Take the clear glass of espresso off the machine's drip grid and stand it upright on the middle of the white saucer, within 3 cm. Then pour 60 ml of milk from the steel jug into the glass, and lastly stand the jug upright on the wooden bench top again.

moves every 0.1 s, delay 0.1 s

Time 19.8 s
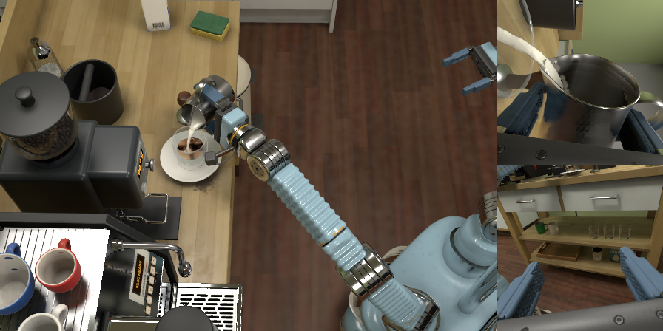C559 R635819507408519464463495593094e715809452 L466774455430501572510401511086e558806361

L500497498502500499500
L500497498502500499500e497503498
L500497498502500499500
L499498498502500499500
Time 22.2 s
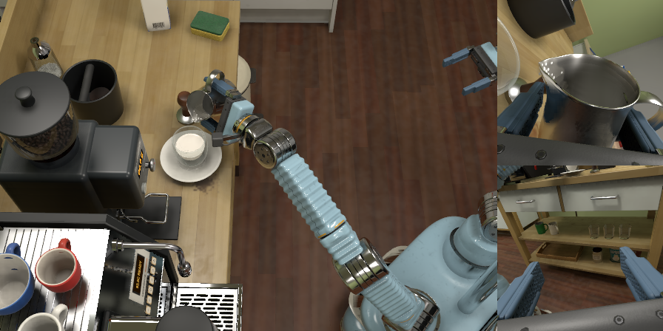C559 R635819507408519465463495593094e715809452 L468777459429511570530415544086e557807365

L503499502492500505500
L504499503488500507500
L506498502485499509500
L509496496485498509500
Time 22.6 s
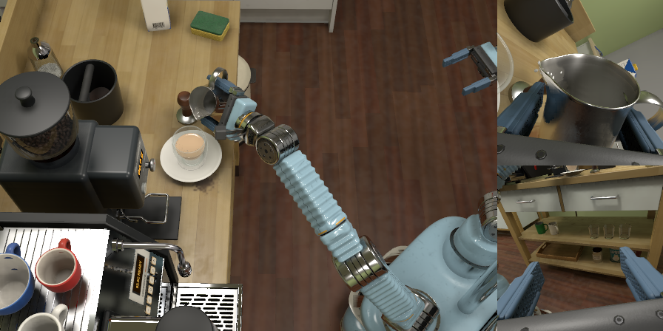C559 R635819507408519465463495593094e715809452 L469777461428515568537425555086e557807367

L516489481486494506500
L521483464488491503500
L521483452489488502500
L515489447488487501500
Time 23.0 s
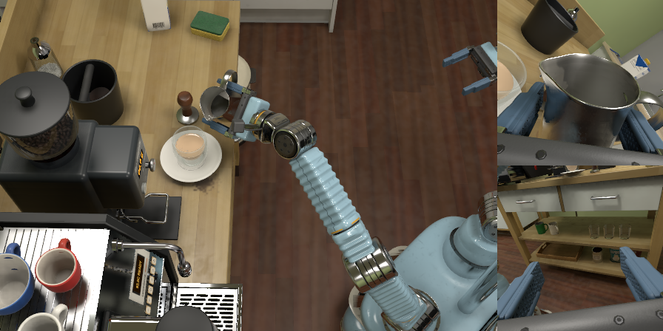C559 R635819507408518464463495593094e715809452 L476773452421521558536440571086e561804365

L508496445487486501500
L503501444487486502500
L497507443487486502500
L495510442487486502500
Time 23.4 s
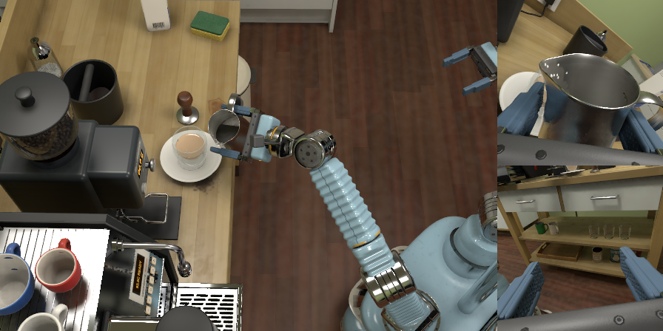C559 R635819507408518464463495593094e715809452 L478773430411526538523455586086e569801355

L492512442487485501500
L491513442487485501500
L490515443487486501500
L490515443487486502500
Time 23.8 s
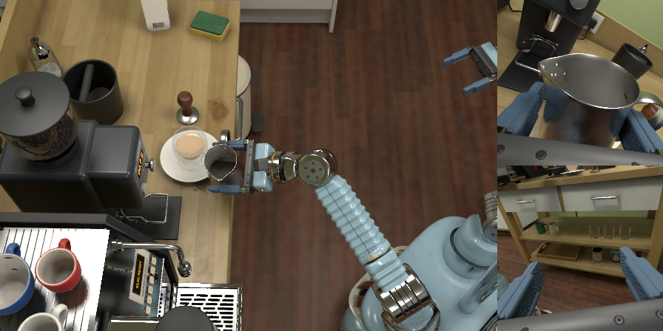C559 R635819507408518464463495593094e715809452 L475778408406529515506472596086e575800347

L491515443487486502500
L491515444487486502500
L491514448488487502500
L491515454490489501500
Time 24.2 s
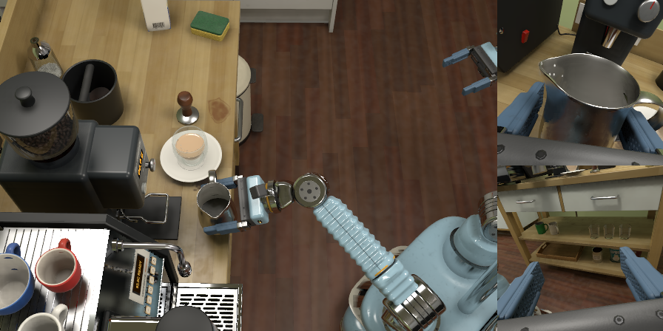C559 R635819507408519464463495593094e715809452 L471785386404527492488489599086e581800341

L493516470494493501500
L495517485497496500500
L498513496
L499509499
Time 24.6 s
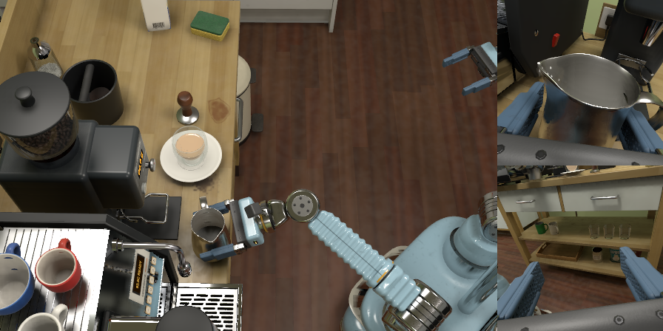C559 R635819507408519464463495593094e715809452 L468792375405525481479497598086e583800338

hold
L501500500
hold
hold
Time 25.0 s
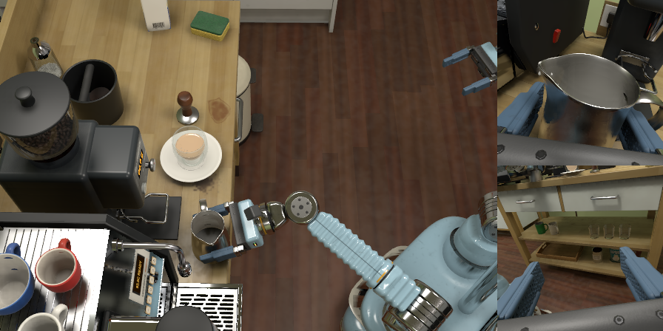C559 R635819507408519465463495593094e715809452 L468793375405525481479497598086e584800338

hold
L500498499500500500500
hold
hold
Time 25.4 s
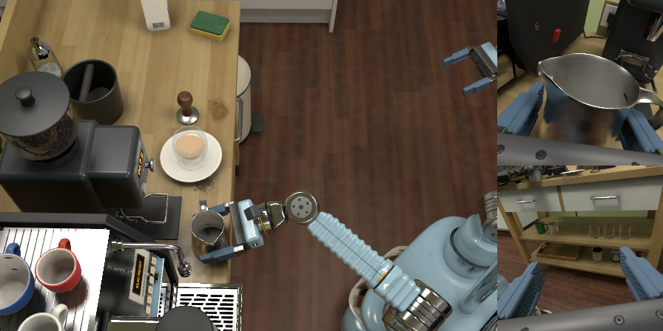C559 R635819507408519464463495593094e715809452 L468793375405525481479497598086e584800338

L501498499
L501499499500500500510
hold
hold
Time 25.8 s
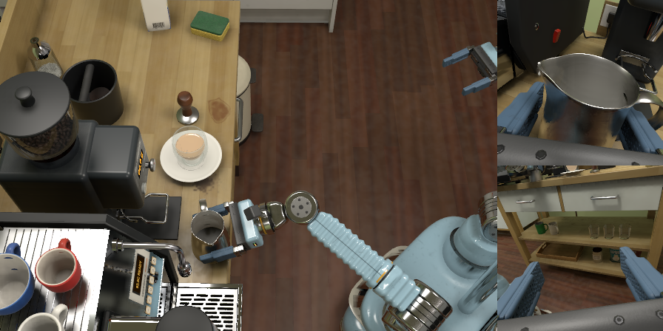C559 R635819507408519465463495593094e715809452 L468793375405525481479497598093e584800338

hold
hold
hold
L505498500
